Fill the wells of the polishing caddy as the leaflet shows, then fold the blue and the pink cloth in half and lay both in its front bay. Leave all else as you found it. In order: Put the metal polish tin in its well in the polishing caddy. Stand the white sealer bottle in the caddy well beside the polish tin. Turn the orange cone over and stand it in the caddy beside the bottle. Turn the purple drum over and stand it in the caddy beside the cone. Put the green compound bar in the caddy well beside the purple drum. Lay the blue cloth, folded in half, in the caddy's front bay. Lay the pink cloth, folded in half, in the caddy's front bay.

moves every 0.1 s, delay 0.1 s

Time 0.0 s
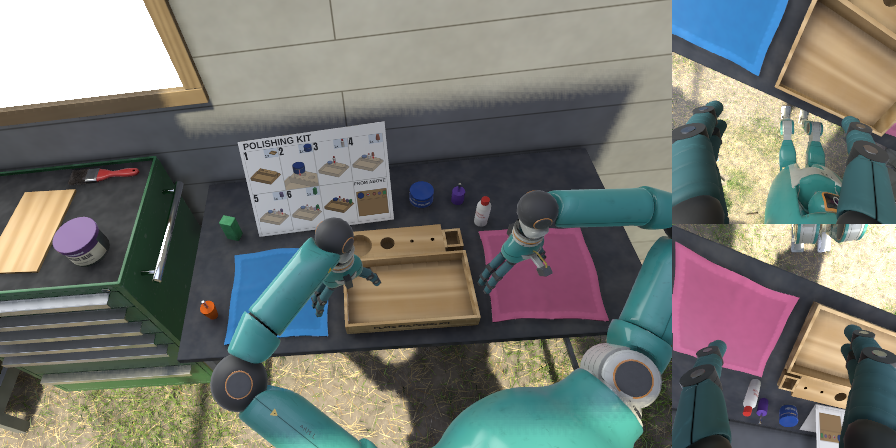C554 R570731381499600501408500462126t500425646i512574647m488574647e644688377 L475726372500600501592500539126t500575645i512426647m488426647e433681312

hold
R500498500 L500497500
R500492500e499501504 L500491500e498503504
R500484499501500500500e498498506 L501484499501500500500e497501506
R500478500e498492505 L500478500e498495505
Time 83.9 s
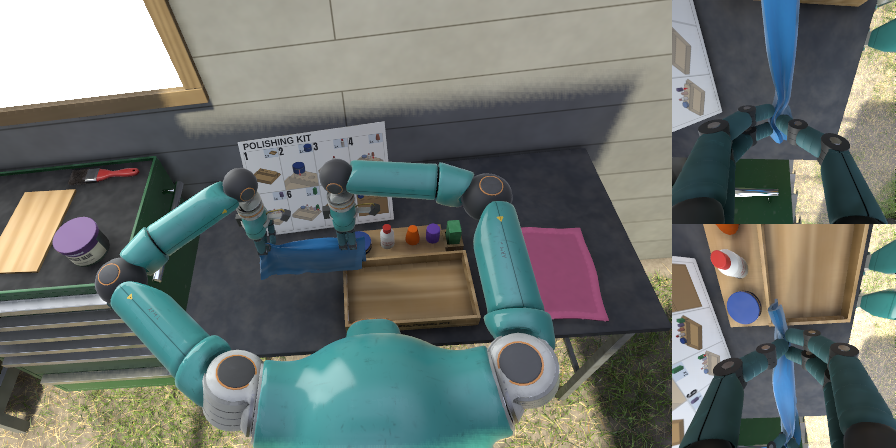C554 R477726409500600500500500400000t500496642i512509645m488508645e552673390 L426727409500600499500499400001t500500642i512482645m488481645e371678362

B498461500
B497461500
B497461500
B497461501
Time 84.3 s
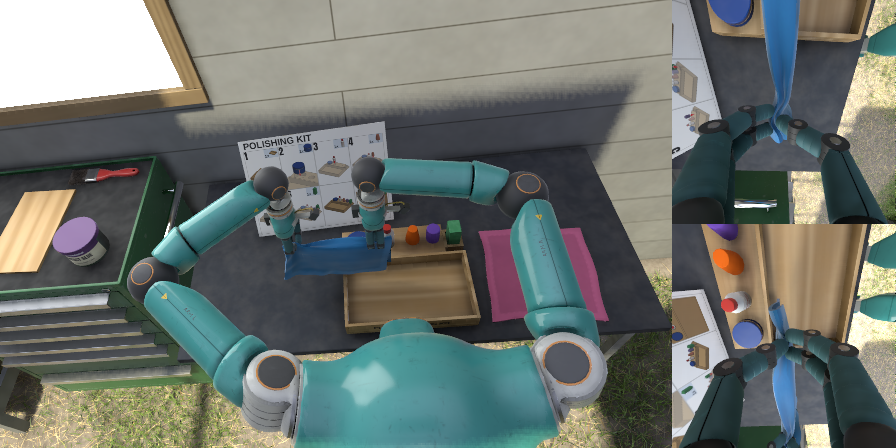C554 R496726408500600500500500400000t500496642i512509645m488508645e568673390 L445727408500600499500499400001t500500642i512482645m488481645e388678361

B497462501
B498464500
B498465500
B498466500
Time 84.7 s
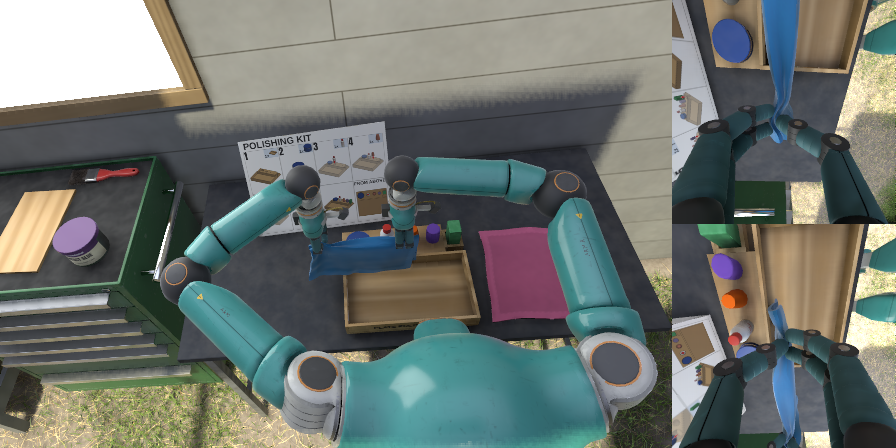C554 R512726407500600500500500400000t500496642i512509645m488508645e585673389 L461727407500600499500499400001t500500642i512482645m488481645e404678360

B498468501
B498471501
B498474500
B498477500
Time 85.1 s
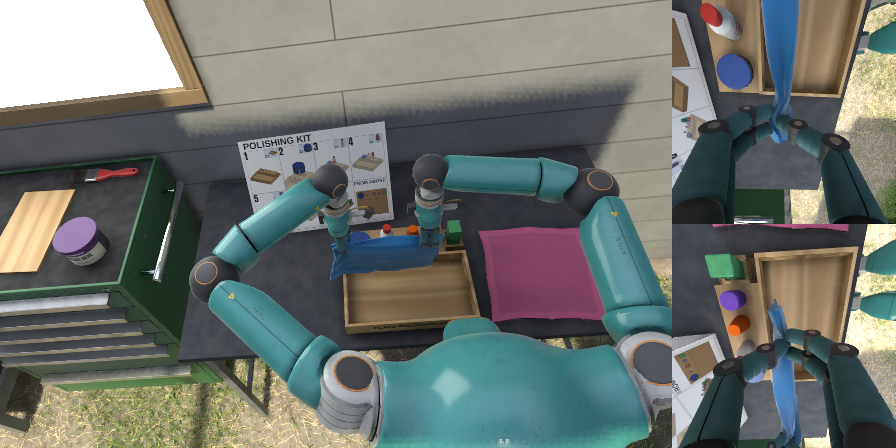C554 R526726406500600500501500400000t500496642i512509645m488508645e598673388 L475727406500600499501499400001t500500642i512482645m488481645e418678359

B498480500
B499483500
B499486500
B499490500
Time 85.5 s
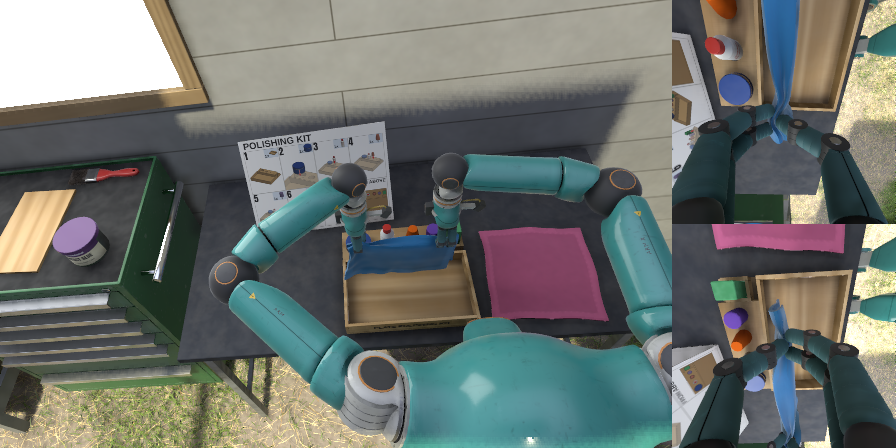C554 R535726405500600500500500400000t500496642i512509645m488508645e607673387 L484727405500600499501499400001t500500642i512482645m488481645e427678358

B500493500
hold
hold
hold
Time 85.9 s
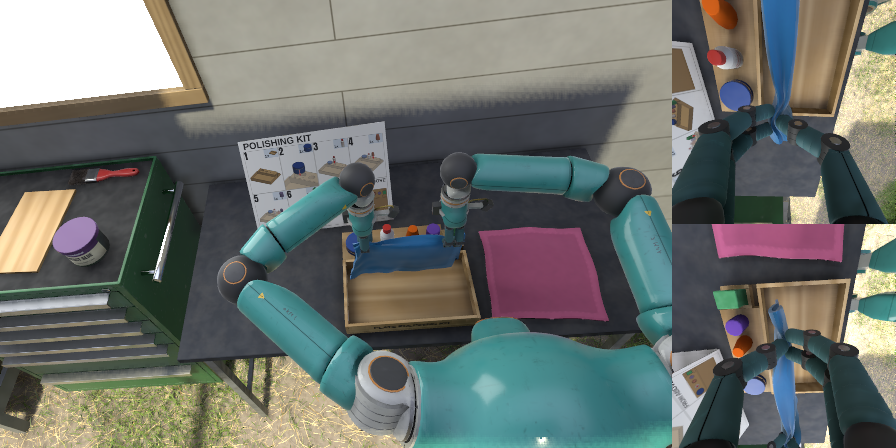C554 R538726405500600500500500400000t500496642i512509645m488508645e611673387 L487727405500600499501499400001t500500642i512482645m488481645e430678358

hold
hold
hold
hold
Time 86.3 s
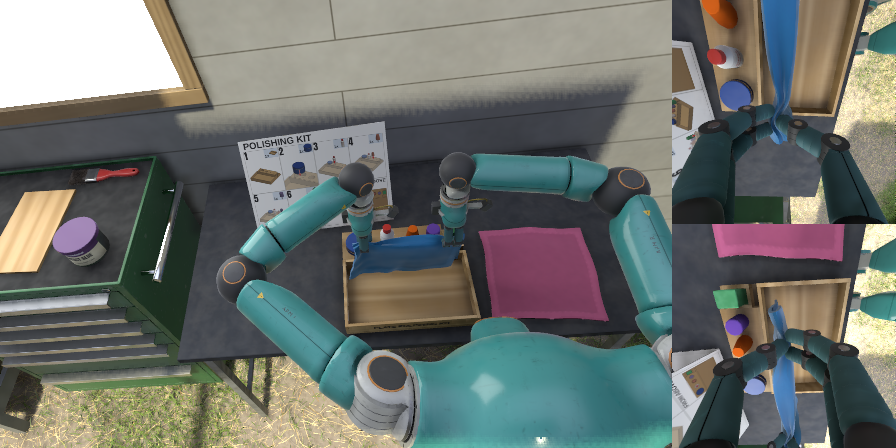C554 R538726405500600500500500400000t500496642i512509645m488508645e610673387 L487727405500600499501499400001t500500642i512482645m488481645e430678358

hold
hold
R500509506 L500509506
R500519512 L500519512
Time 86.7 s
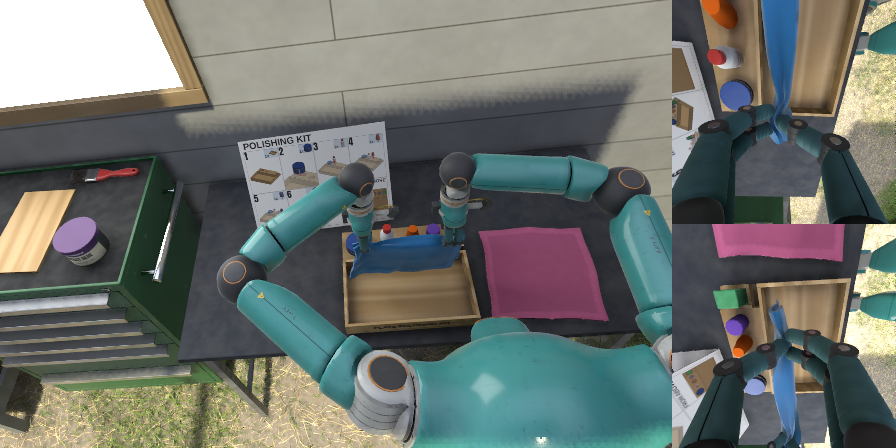C554 R538726405500600500500500400000t500496642i512509645m488508645e610673387 L487727405500600499501499400001t500500642i512482645m488481645e430678358

R501527516 L501527516500500500500
R501528516 L501529516
R500529507 L500530508
R500528496 L500528498501500500500
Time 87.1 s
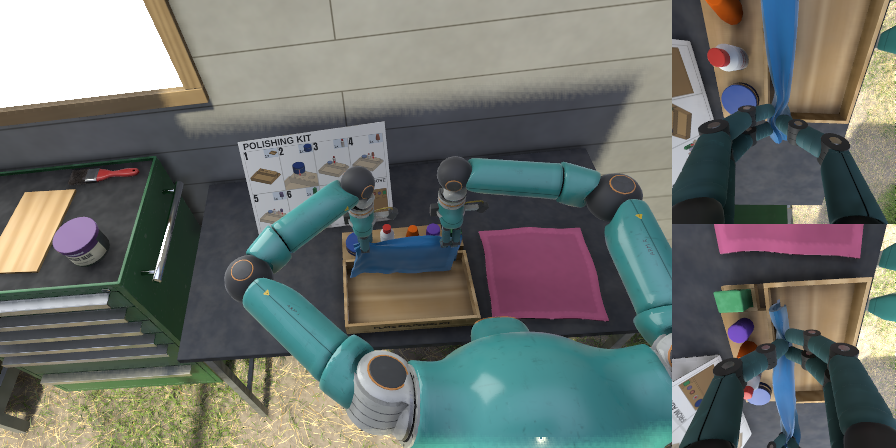C554 R538734411500600500500500400000t500496642i512509645m488508645e609679388 L487735410500600499501499400001t500500642i512482645m488481645e433683361

R500525487 L500525487
R500521481 L499521480
R500518478e505507500 L499519478
R500519477e504507500 L500519477
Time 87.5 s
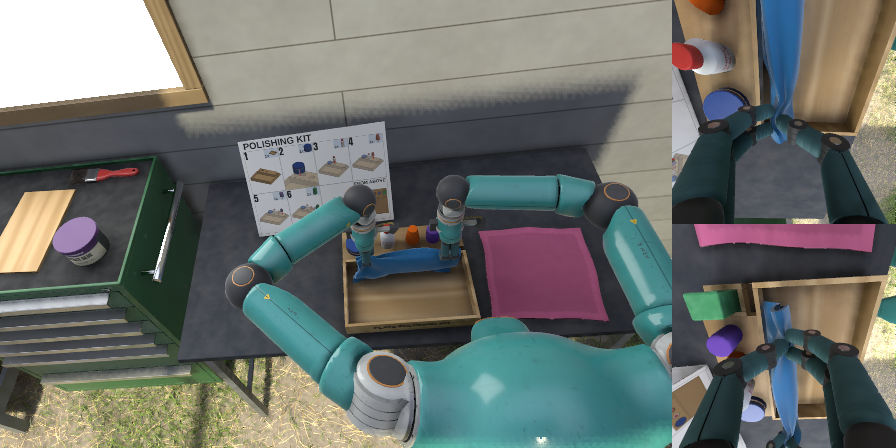C554 R538747407500600500500500400000t500496642i512509645m488508645e610686388 L487748407500600500500500400001t500500642i512482645m488481645e430688359

R499519477e503509499 L500519477
R500518477e503510499 L500518478
R500517478e502509499 L500517479
R500518479 L500518479
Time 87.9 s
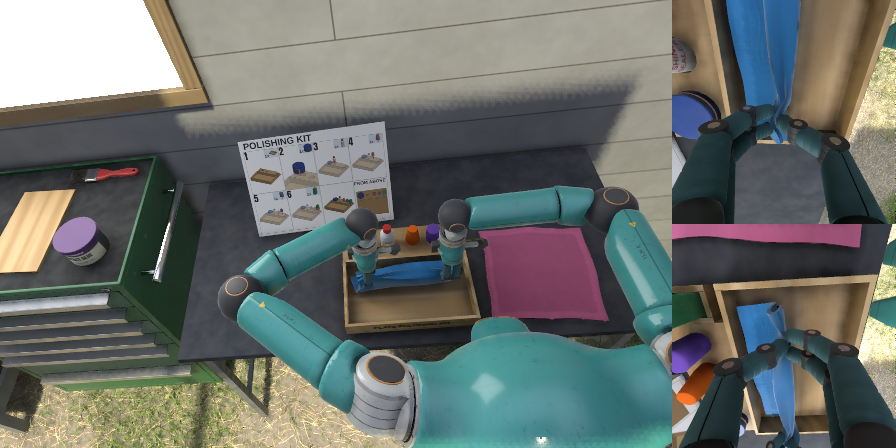C554 R538755397500600501500501400000t500496642i512509645m488508645e612689388 L487756397500600500500500400001t500500642i512482645m488481645e427690354

R499517480 L499517480
R499516481 L499516481
R500514484 L500514483
R500511486 L500512486
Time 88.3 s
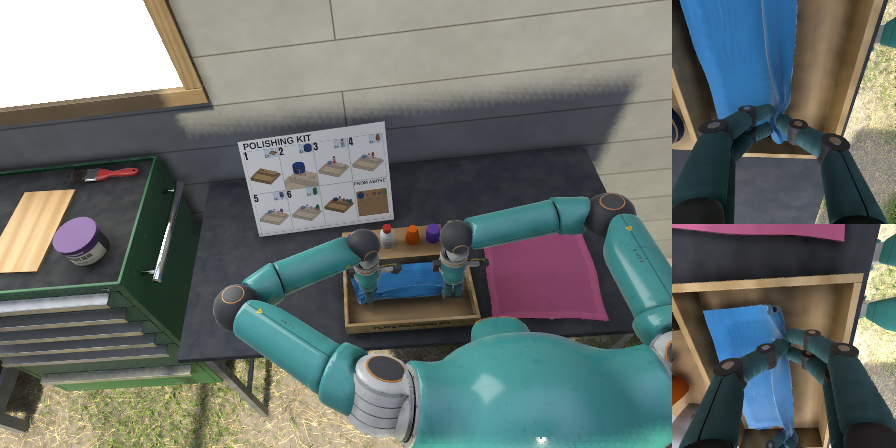C554 R538762389500600500500500400000t500496642i512509645m488508645e612693387 L487763389500600500500500400001t500500642i512482645m488481645e424693350

R500506492 L500507492
hold
hold
hold
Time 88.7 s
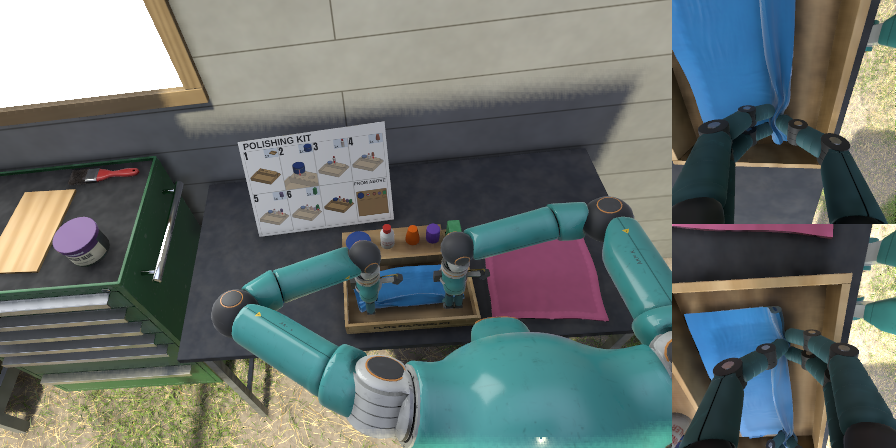C554 R538765385500600500500500400000t500496642i512509645m488508645e612695387 L487767385500600500500500400001t500500642i512482645m488481645e423694349

Rt500514492i500487494m500484493 Lt500486491i500515495m500515495
Rt500502498i500496498m500495497 Lt500499498i500508498m500509498
Rt500488502i500507501m500507500 Lt500515503i500501501m500501501
Rt500483503i500511501m500512501 Lt500521503i500498501m500498501
Rt500482504i500512502m500513502 Lt500521503i500496501m500497501
Rt500490502i500507501m500509501 Lt500512502m500497501
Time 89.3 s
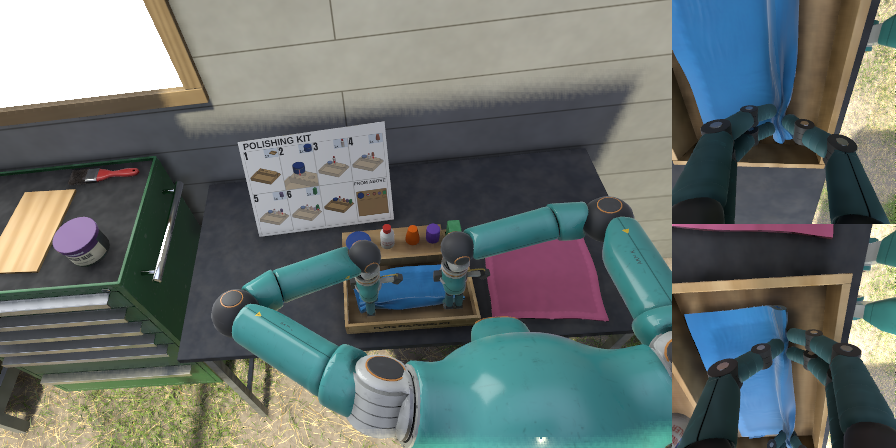C554 R538765385500600500500500400008t500488643i512514645m488512645e612695387 L487767385500600500500500400010t500511644i512483646m488483646e423694349

Rm500503501 Lt500504501i500498501
Rt500501500 Lt500499500
R500500501t500497500i500504500m500504500 L500499501t500503500i500496500m500496500
R500498502 L500498502t500503500
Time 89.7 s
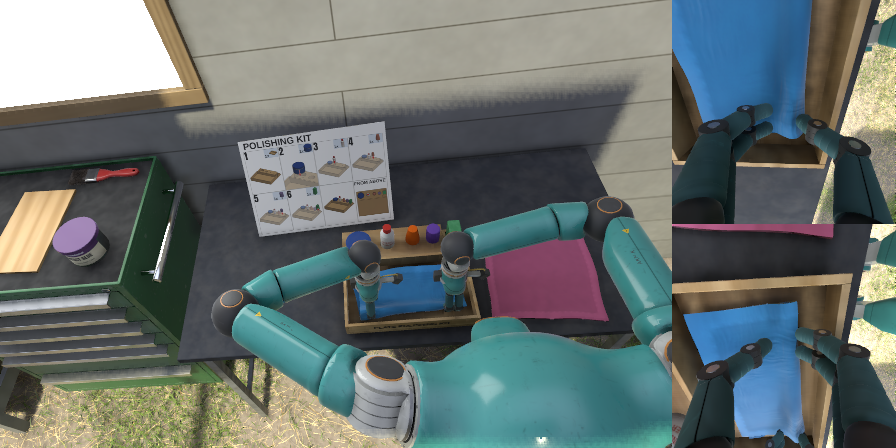C554 R538765385500600500500500400025t500478645i512520646m488520647e612695387 L487767385500600500500500400025t500522646i512480647m488480647e423694349

R500496502 L500496503
R500493502 L500494502
R500487502 L500488501
R500479501 L500479500
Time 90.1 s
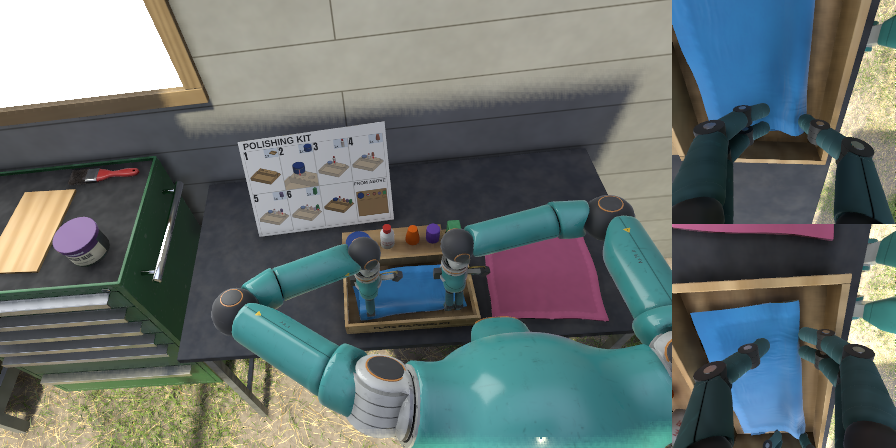C554 R538763386500600500500500400032t500475645i512524646m488524647e612694387 L487765386500600500500500400031t500525646i512476646m488476646e424693349

R506471502t500494500i500506500m500506500 L505470502t500506500i500494500m500494500
R517466503 L516466504
R532474506500501500500 L531473507500501500500
R545491508 L544490510e531506537
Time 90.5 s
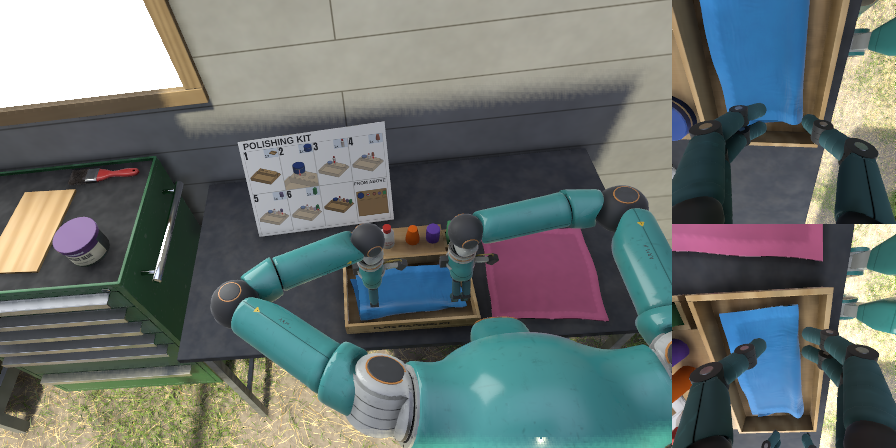C554 R542750387500600501500501400041t500471646i512529647m488529647e616688388 L492752387500600500500500400041t500530646i512472646m488472647e425689351

R553503509499501500500t500499500 L552502512500501500500
R555506510499502500500e551497485 L554506513500502500500
R554506510 L554506512
R553506509500501500500 L553506512500501500500
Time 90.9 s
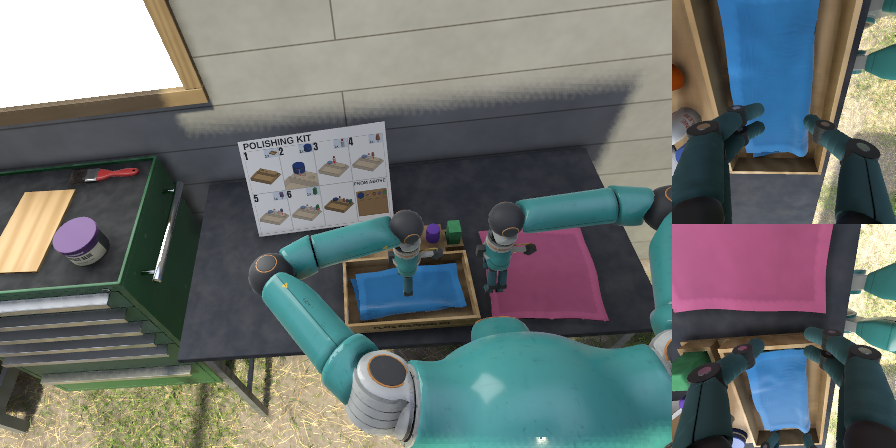C554 R565751392500600500498500400044t500469646i512530647m488530647e637686383 L514752393500600500498500400043t500531646i512470646m488470647e440693368

R554507508 L553507512500501500500
R555506509500501500500 L553506512500502500500
R554506509500502500500 L553506512
R554506510 L554506512
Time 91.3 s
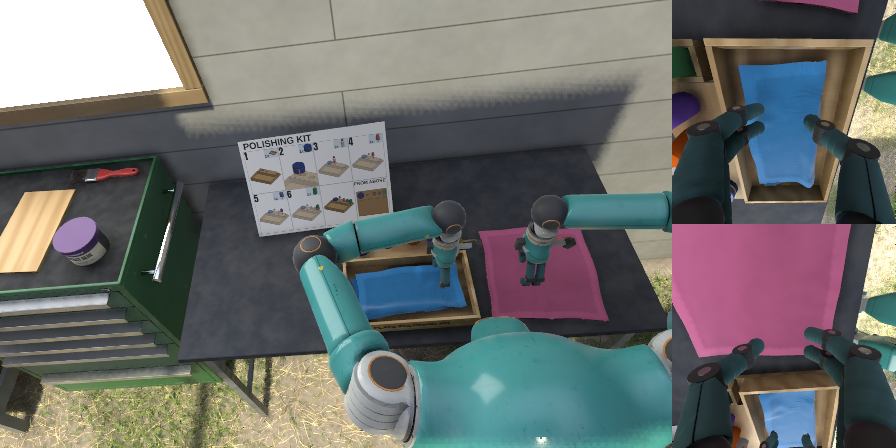C554 R588754396499600500496500400044t500469646i512530647m488530647e657685373 L537755398499600499496499400043t500531646i512470646m488470647e462697380

R554506509500501499500 L554506512501501499500
R555506509499502499500e527491471 L553506512501502500500
R553506509e523491473 L552506512500502500500
R550506509500501500500e519493475 L550505511
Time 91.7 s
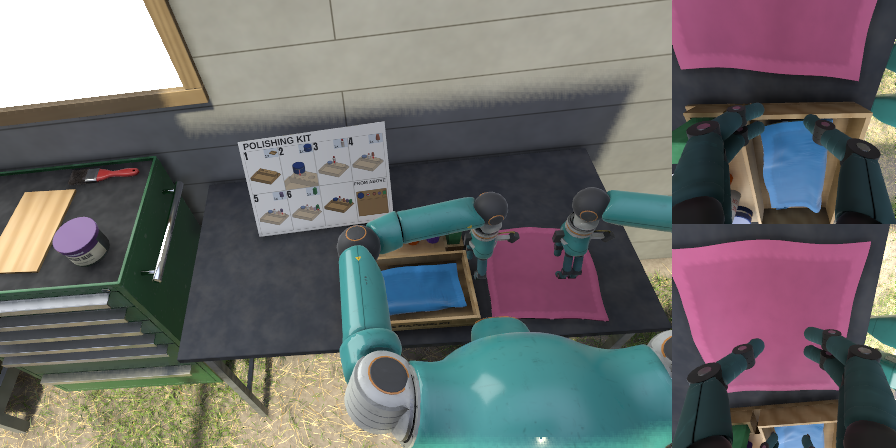C554 R609756400500600500494500400044t500469646i512530647m488530647e671682360 L557757403499600499494499400043t500531646i512470646m488470647e485699385

R542506507 L541505509501501499500
R530502506 L528502507
R517502503500501499500 L516503504
R507501501 L508501502
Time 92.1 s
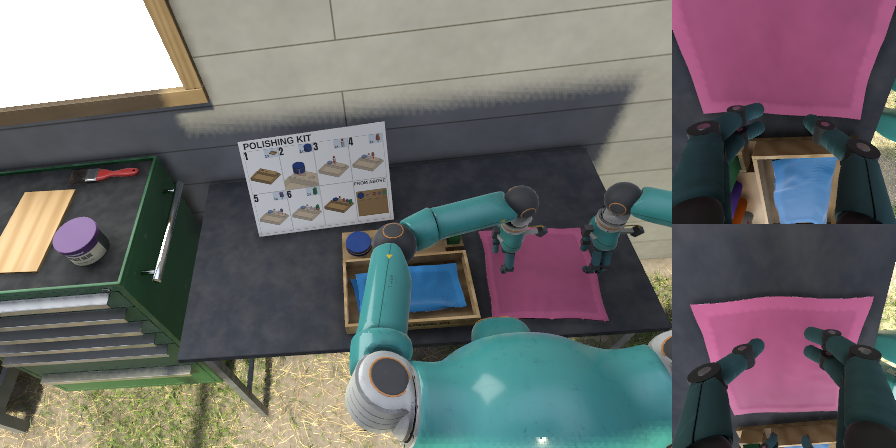C554 R627758403499600500493500400044t500469645i512530647m488530647e677680351 L575759407499600500493500400043t500531646i512470646m488470647e504699384

hold
R501500500 L500500500500500500500
R500500500 L500500500
hold
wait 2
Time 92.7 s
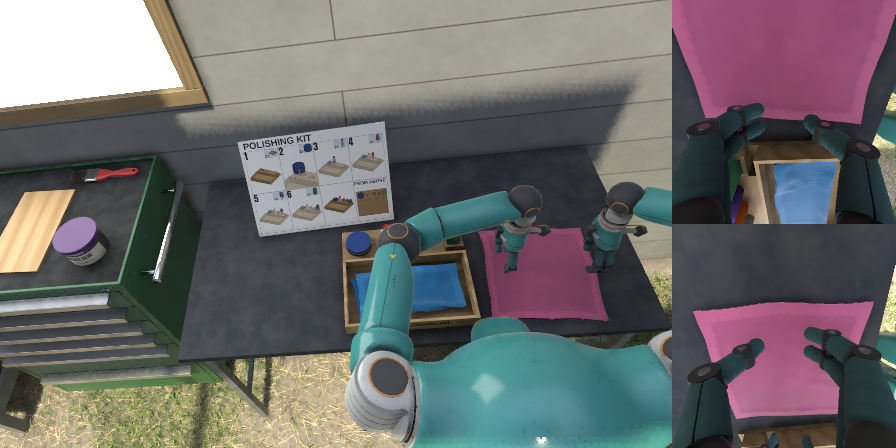C554 R629758404500600500492500400044t500469645i512530647m488530647e678680351 L577760408500600500493500400043t500531646i512470646m488470647e506699384

R498511502 L498511501
R497523503500499500500 L497523502
R497528502 L497528501
R498524501 L497524501
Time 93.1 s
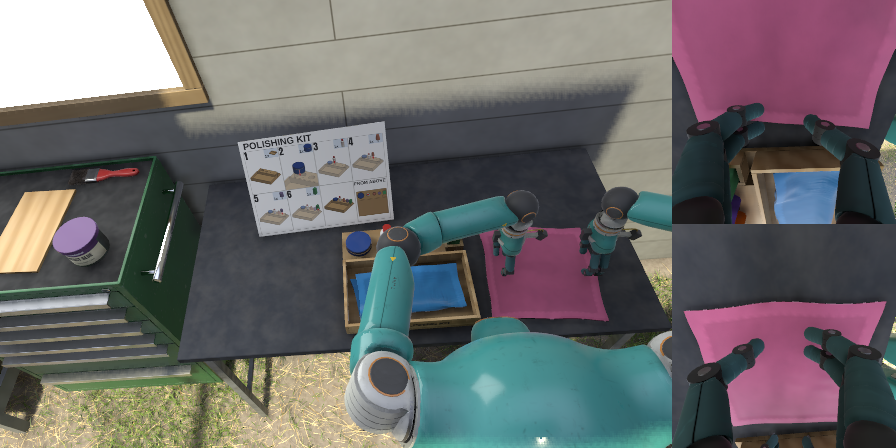C554 R628763404500600500493500400044t500469646i512530646m488530647e677683352 L576764408500600500493500400043t500531646i512470646m488470647e506701383

R499519501 L499520500500500499500
R499516500 L500516500
R499510500 L500510500
hold
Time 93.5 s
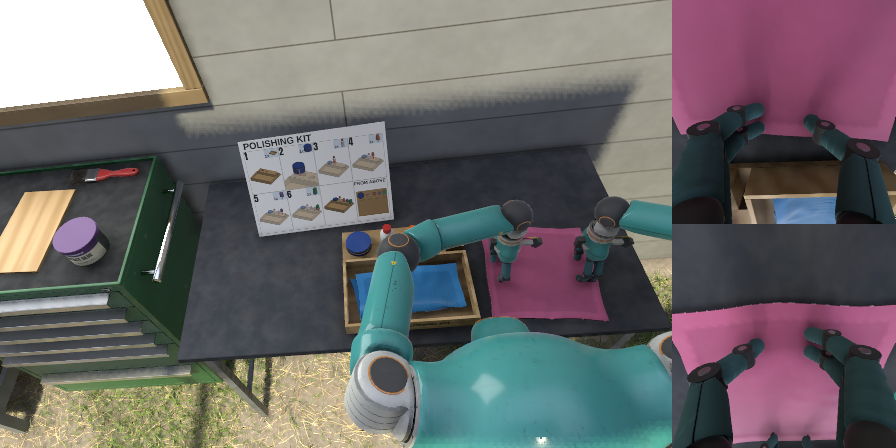C554 R627773405500600500493500400044t500469646i512530647m488530647e676687354 L575774408500600500493500400043t500531646i512470646m488470647e506706382

R501501500 L500501500
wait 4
L500500500
R500502500 L500502500
R500503500t500505500i500495500m500495500 L500503500t500495500i500505500m500505500
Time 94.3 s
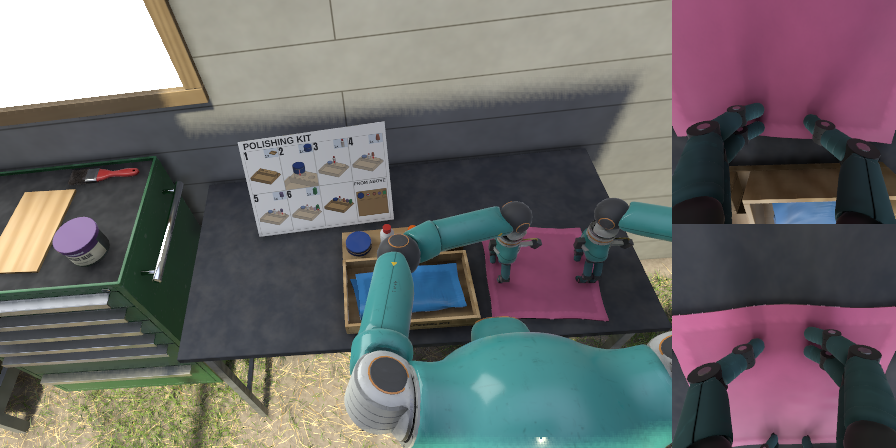C554 R627773405500600500493500400044t500469646i512530646m488530647e676688354 L575775408500600500493500400043t500531646i512470646m488470647e506706382

R500504500
R500504500t500505500 L500502500t500495500
Rt500505500i500495500m500495500 L500503500t500494500i500505500m500505500
Rt500503500i500495500m500494500 L500503500t500494500i500505500m500505500
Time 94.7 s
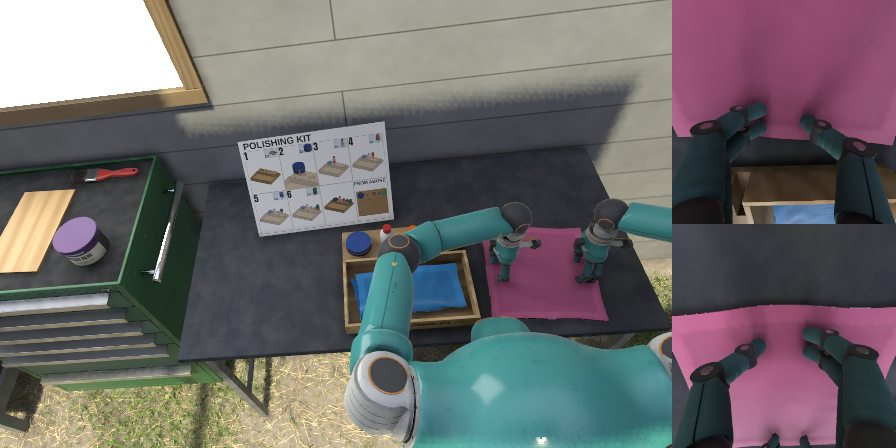C554 R627774405500600500493500400040t500471646i512528647m488529647e676688354 L575775408500600500493500400036t500527646i512473647m488473647e506706382

Rt500501500i500495500 Lt500494500m500505500
Ri500494499m500499499 L500504499t500494500i500505500m500506500
Lt500494500i500506500
Ri500494499 Lt500493500m500501500
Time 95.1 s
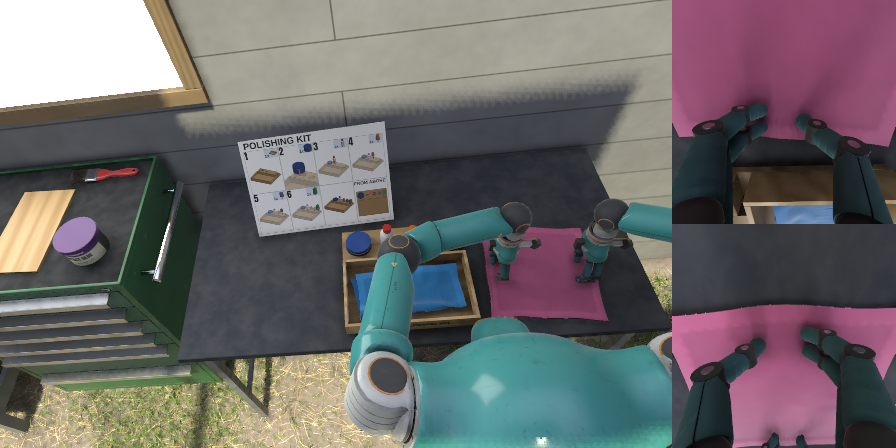C554 R627774405500600500493500400039t500471646i512525647m488528647e676688354 L575775409501600501493501400030t500522646i512474647m488474647e506706382

R500503500i500495500 Lt500493499i500501499m500501499
Rm500500501 L500503498t500492499i500501499
R500502500i500495500 Lt500492499
Ri500494499 Li500501500m500501500
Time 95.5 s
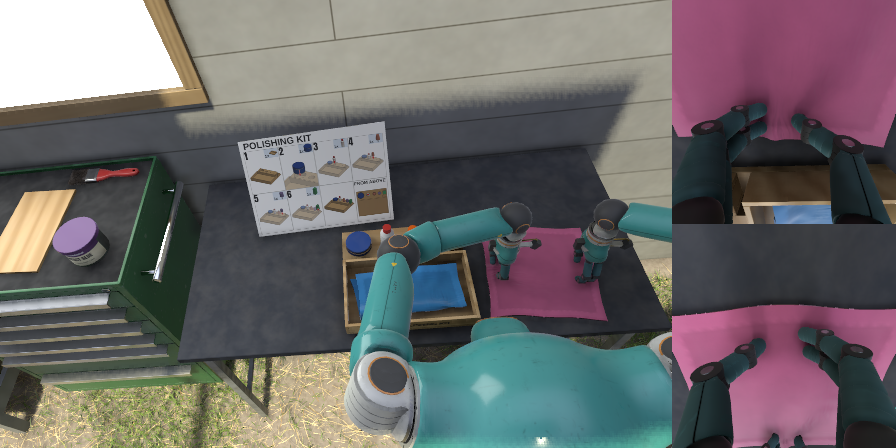C554 R627774405500600500493500400038t500471646i512523647m488529647e676688354 L575775408500600501493501400026t500516646i512473647m488473647e506707382

Lt500493499i500501500m500501500
R500503500i500493499m500501499 Lt500493497i500505499m500505499
Lt500484492i500514496m500514496
Lt500477487i500521494m500521494
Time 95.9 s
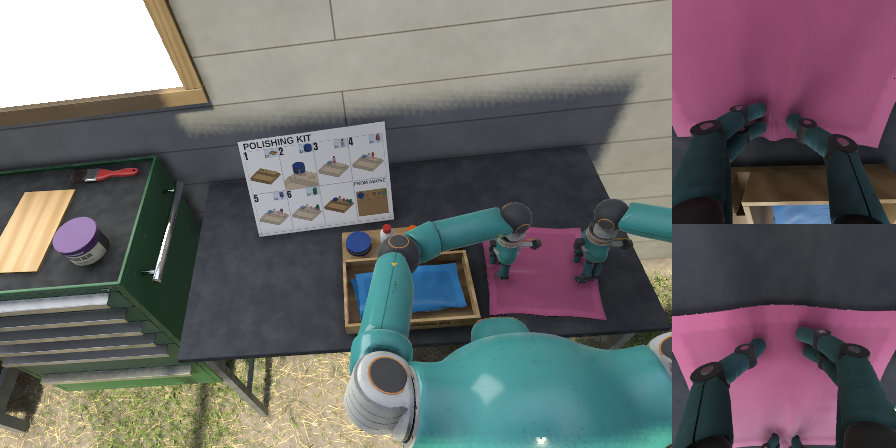C554 R627774405500600500493500400036t500471646i512520647m488529647e676688354 L575775408500600500493500400020t500510645i512473647m488473647e506707382

Ri500497499 L500503500t500478487i500521493m500521493
Rt500511497i500492497m500493499 Lt500485491i500516495
R500503500t500521493i500484495m500485497 L500503500t500486492m500515495
Rt500528488i500479491m500479494
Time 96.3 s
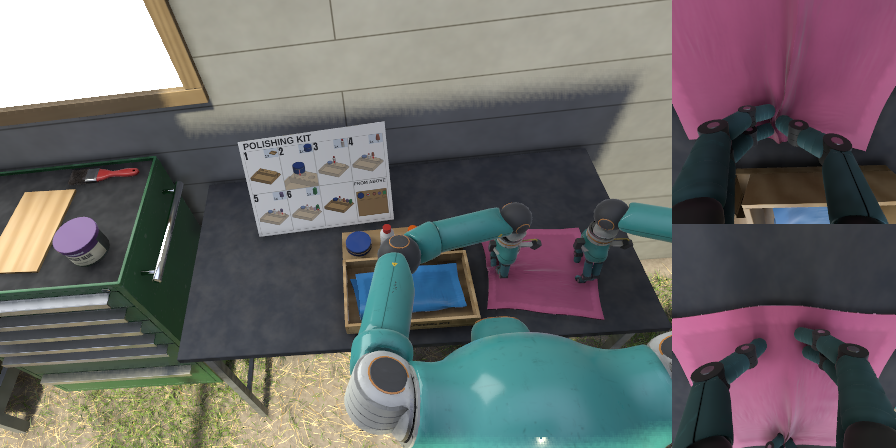C554 R627774405500600500493500400031t500475645i512518646m488527646e676688354 L575776409500600500493500400000t500500640i512483644m488483644e506707382

R500503500t500523490i500482493m500481494 L499503499i500515495
Rt500515494i500486495m500485496 Lt500485491
R500502500 L499504499
R500502500t500511496i500486496m500494499 Lm500515495
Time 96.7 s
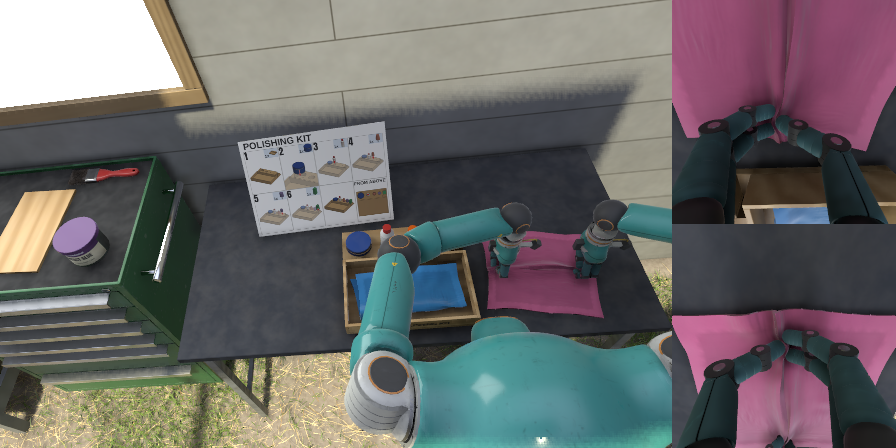C554 R627775405500600500493500400000t500493639i512506643m488509641e675689354 L575776409501600500493500400000t500500641i512483644m488483644e506707382

R500503500t500513495i500485495m500493498
Ri500485494m500492497 Li500516495
R500504500t500514493i500484493 Lt500485491
Rt500515493i500483493m500491497
hold
Lt500484490m500516494
R500504500500499501500t500516492i500482493m500490496
Ri500482492
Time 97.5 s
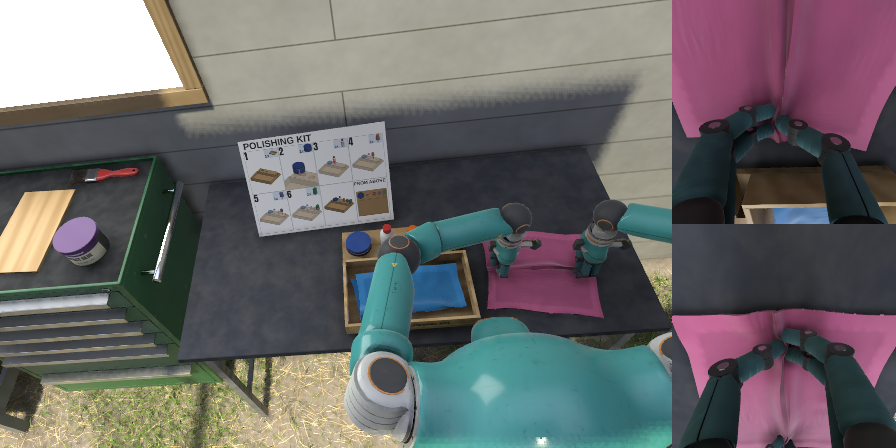C554 R627775405500600500493500400000t500493641i512506644m488508643e675689354 L575776408501600501493501400000t500499641i512483645m488483645e506707382

R500505500m500489495
R500500500t500517491i500481491 L500500499
R500491500 L499491499
R500479501 L499478500i500517494
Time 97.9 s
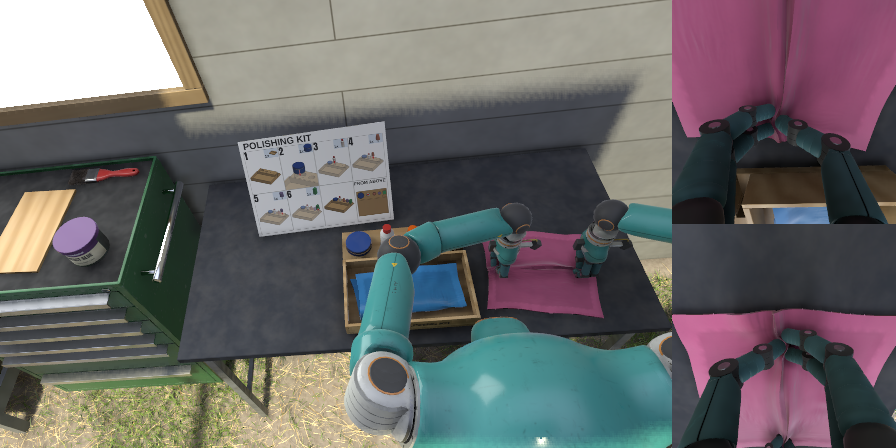C554 R627774405500600500494500400000t500493642i512505645m488507643e676689354 L575775408501600500493500400000t500499641i512483645m488483645e506707382

R500467501i500481491m500489495 L500467501
R500458500 L500459500m500516494
R500451500t500518490 L500452500
R500447501500501500500m500489495 L501447501t500483490
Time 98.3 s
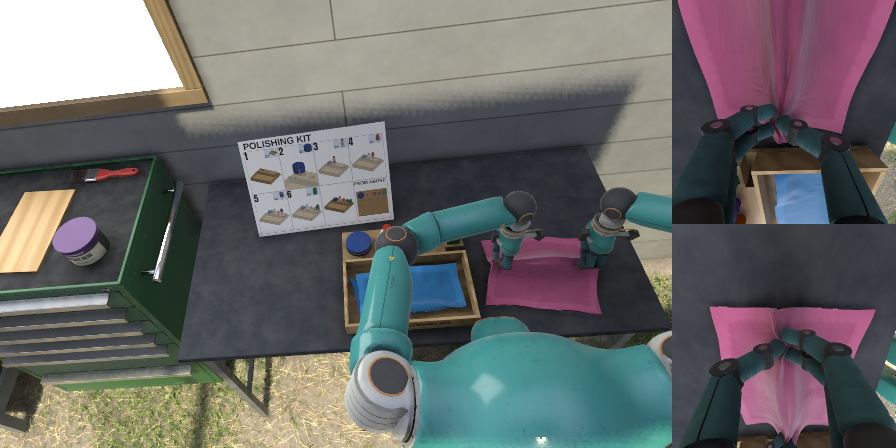C554 R627761405499600500494500400000t500493642i512505646m488507643e677683352 L575763408500600500493500400000t500499641i512484645m488483645e505700384

R499446500i500481490 L501446501
R494447500 L495447500
R485450501e493480506 L485450499i500516493m500517493
R471461502499499500500 L471461500500499501500i500517493
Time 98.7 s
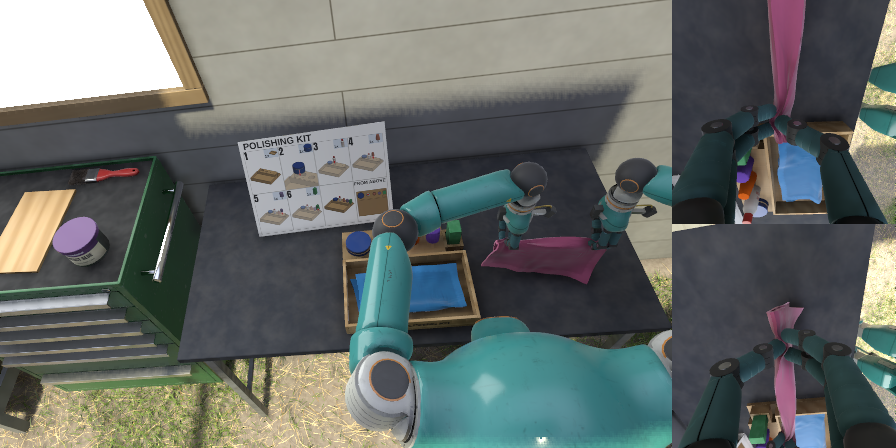C554 R626738405499600501493501400000t500493642i512505646m488507644e678674350 L575739408501600500493500400000t500499641i512484645m488483645e504687386

R456477503499498500500 L457477500500498501500
R447490503500498500500 L448490499e449491501
R444497503500498500500 L445497499499498500500e446493497
R444500502500498500500 L445500499499498500500
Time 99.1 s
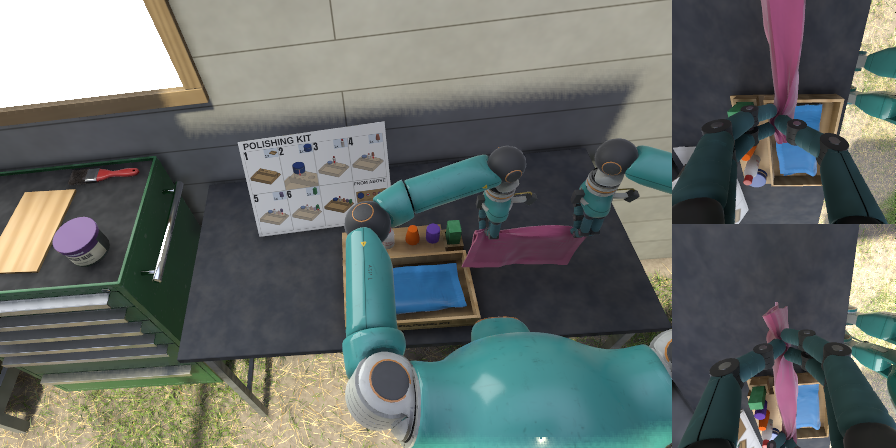C554 R609726405500600500495500400000t500493642i512505646m488507644e670670360 L559727408500600500495500400000t500499642i512484645m488483645e488680387

R445501502 L445501498499498501500t500483489
R445501502500499500500 L444501498499498501500
R444500503500498500500e457499528 L445500499499498500500
R444500503500498500500e455498525 L445500500499498500500
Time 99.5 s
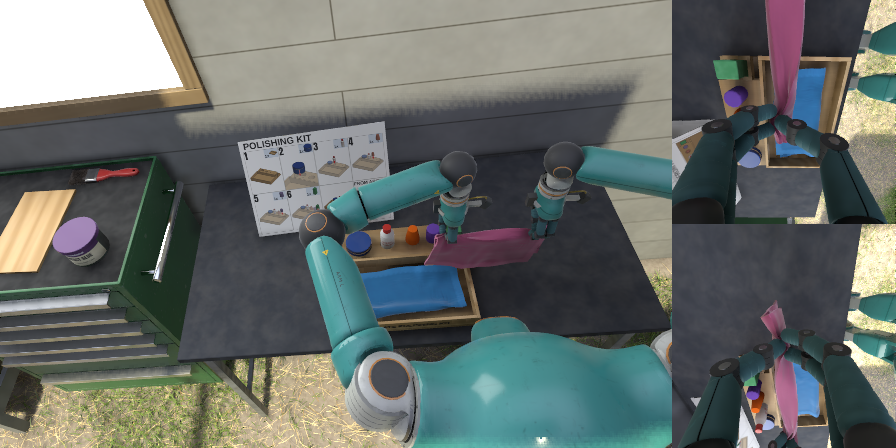C554 R585726406500600500498500400000t500493642i512505646m488507644e653672374 L535727407500600500498500400000t500499641i512484645m488483645e465680382

R444500504500498501500e453500522 L445500501500498501500
R445501505e452501519 L445501503
R446501506 L445500505
R447501507 L446500506499500500500
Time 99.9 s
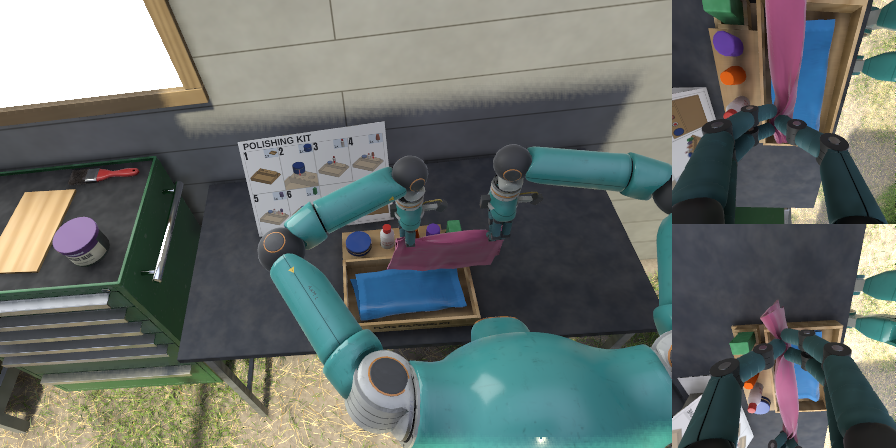C554 R561726407500600500500500400000t500493642i512505646m488507644e633671384 L511727407500600500500500400000t500499641i512484645m488483645e446680372

R448499508501500500500 L449500507
R460501510 L461501510
R478502512 L478502513
R493503512 L492503512
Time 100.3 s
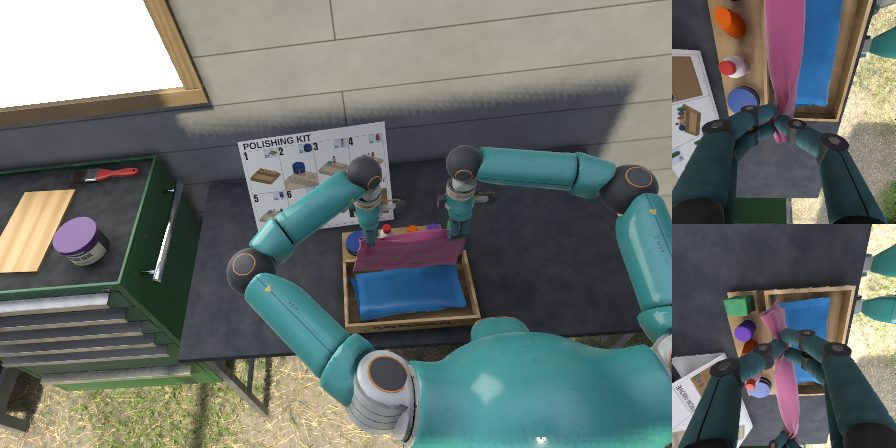C554 R540726410500600500500500400000t500493642i512505646m488507644e612672387 L489727410500600499500499400000t500499641i512484645m488483645e434679362

R499502508 L499502507
hold
R499500500 L500500501
hold
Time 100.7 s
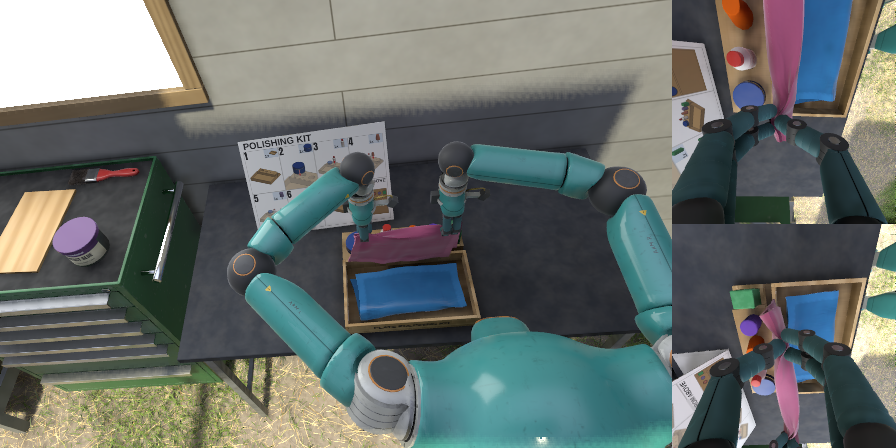C554 R538727413500600500500500400000t500493642i512505646m488507644e608673387 L487728413499600499500499400000t500499641i512484645m488483645e434679362

hold
hold
hold
hold
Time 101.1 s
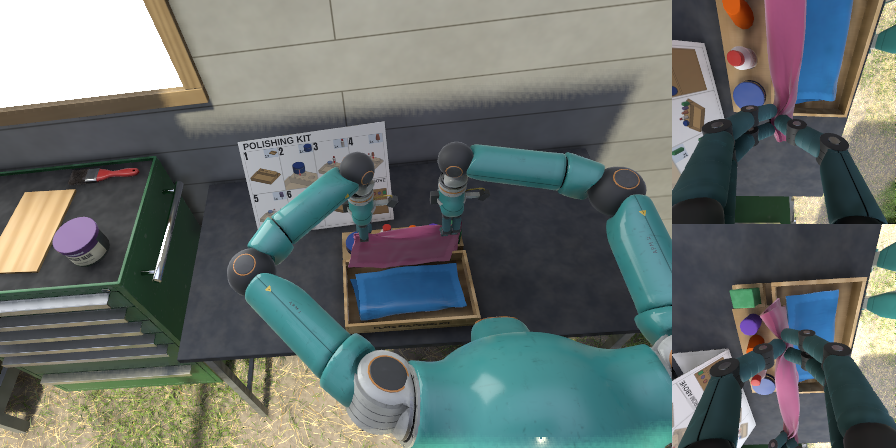C554 R538727413500600500500500400000t500493642i512505646m488507644e608673387 L487728413499600499500499400000t500499641i512484645m488483645e434680363

R500511501 L500511501
R501523502 L500523501
R501531498e501514502 L500531498501499499500
R500531493e502512501 L500531494
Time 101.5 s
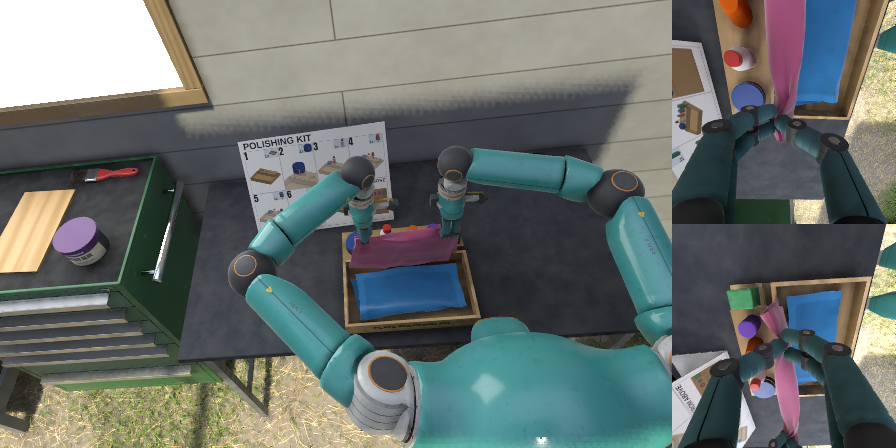C554 R538731414500600500500500400000t500493642i512505646m488507644e608676388 L487732413499600499500499400000t500499641i512484645m488483645e434682363

R499527485 L499528486
R499523479500499500500 L500523480
R500520477 L500520477
R500520477m500489495 L500520476
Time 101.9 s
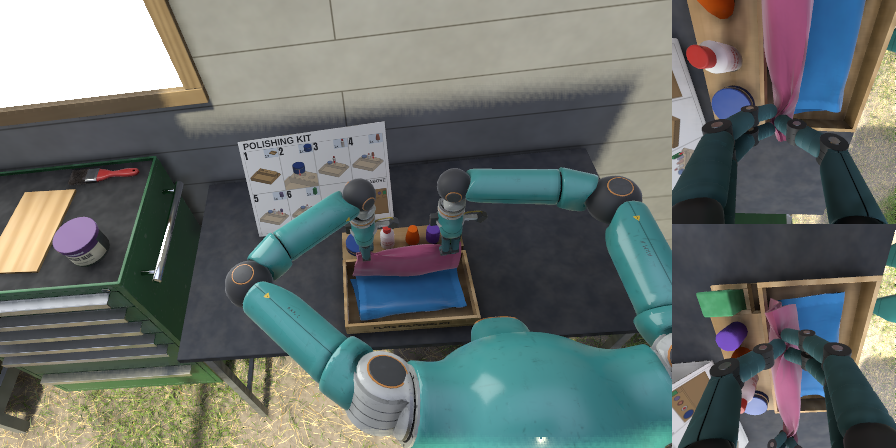C554 R538743408500600500501500400000t500493642i512505646m488507644e610681388 L487744408500600500501500400000t500498641i512484645m488483645e431686359

R500520476 L500520476e491502489
R500519476 L499520477
R500518477i500480490 L499519477
R500519478 L500519477
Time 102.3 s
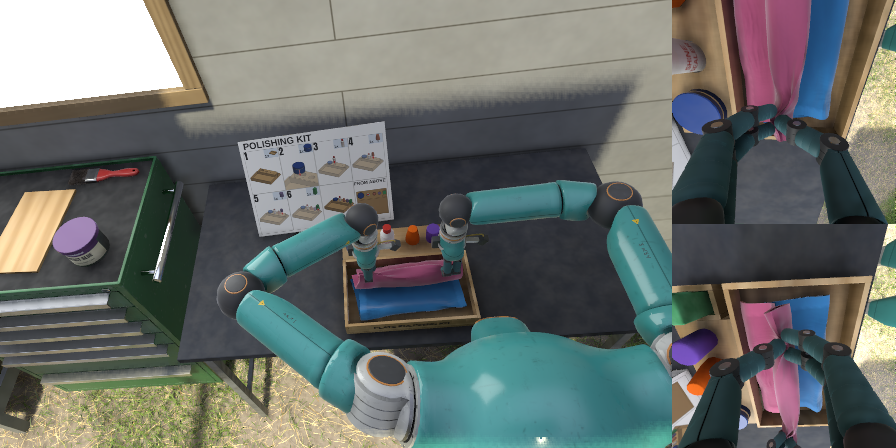C554 R538751398500600500501500400000t500493642i512505646m488507644e612685388 L487753398500600501501501400000t500498641i512484645m488483645e427688354

R499517479 L500517479
R500517480 L500517481
R500515482m500488494 L500515483
R500513485 L500512486
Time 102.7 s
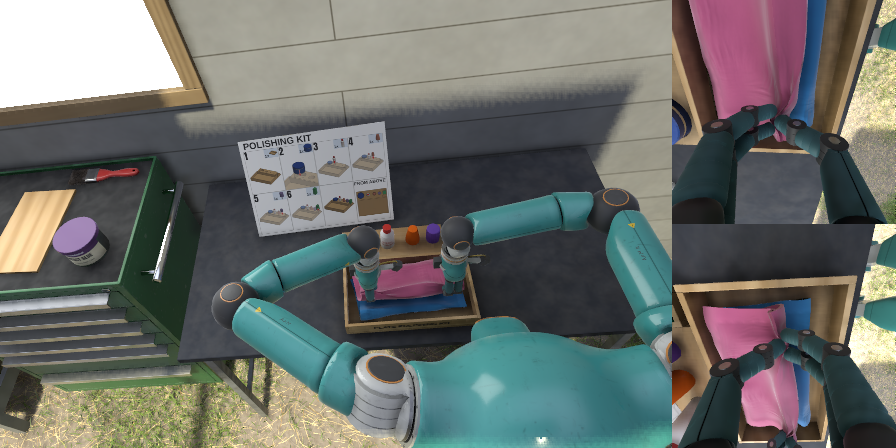C554 R538758390500600500501500400000t500493642i512505646m488507644e612690388 L487760390500600500501500400000t500498641i512484645m488483645e424691351

R500507492 L500507492
Rt500519489
R500500500
L500500500
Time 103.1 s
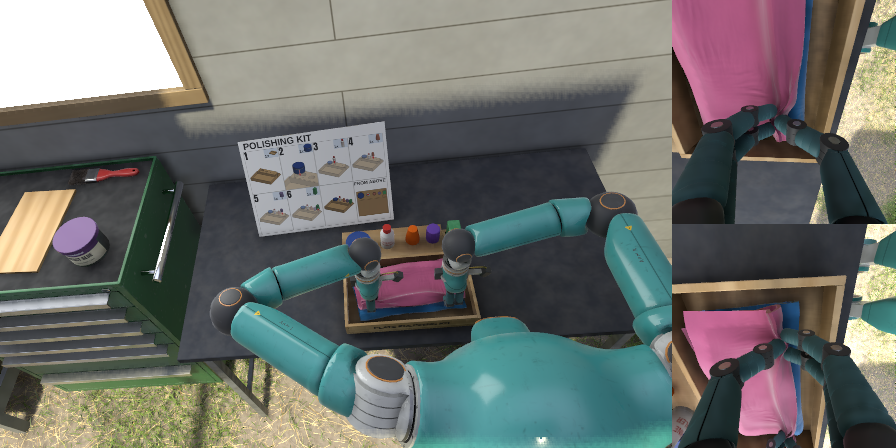C554 R538763385500600500501500400000t500493642i512505646m488506644e612692387 L487764385500600500501500400000t500498641i512484645m488483645e423692349

Rt500518490i500481490m500489495 Lt500484490
Rt500511494i500489494m500494497 Lt500492495i500512496m500512496
Rt500497500i500504499m500505501 Lt500509501i500503499m500504499
Rt500487503i500514501m500513503 Lt500521504i500496501m500497501
Rt500485503i500516501m500514503 Lt500523504i500495501m500496501
Rt500486503i500514501 Lt500518503
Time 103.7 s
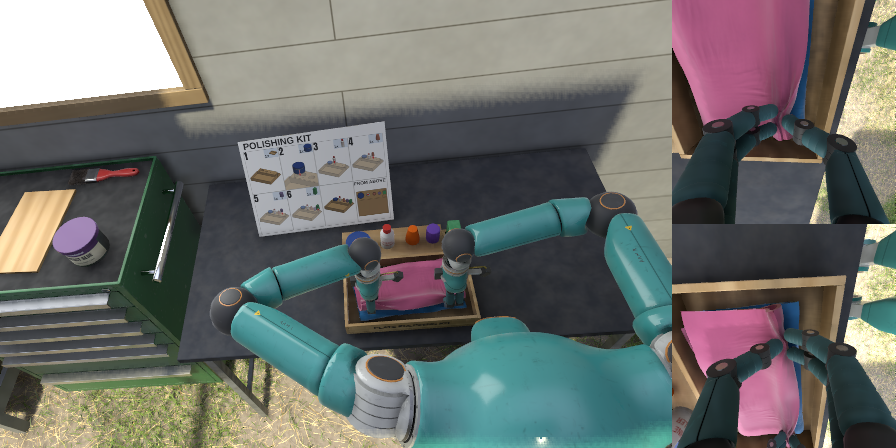C554 R538763385500600500501500400008t500487644i512511646m488513645e612692387 L487764385500600500501500400009t500511644i512484645m488484645e423692349

Rt500494501i500507500m500505501 Lt500507501
Rt500499500i500502500m500501500 Lt500501500
Rt500497500i500503500m500504500 Lt500503499i500495500m500495500
R500499501i500503500 L500499501t500503500
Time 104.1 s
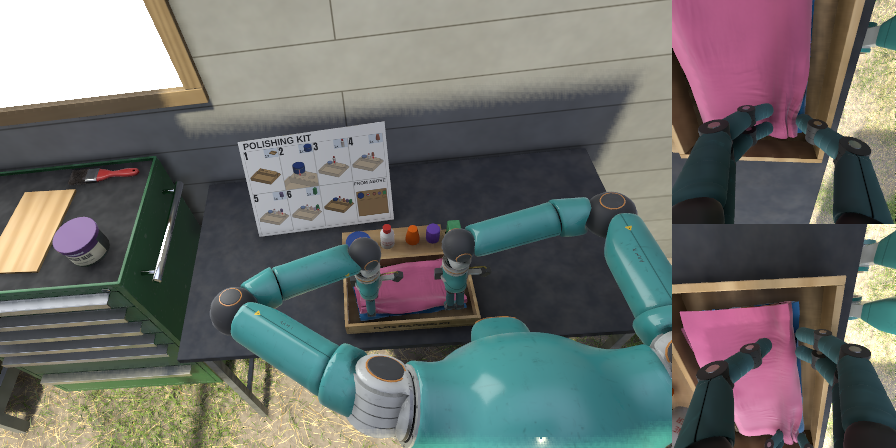C554 R538763385500600500501500400026t500478645i512521646m488520647e612692387 L487764385500600500501500400024t500522646i512480646m488480646e423692349

R500497503 L500497502
R500494503e500493501 L500494503
R500491502 L500492502
R500485501 L500485501
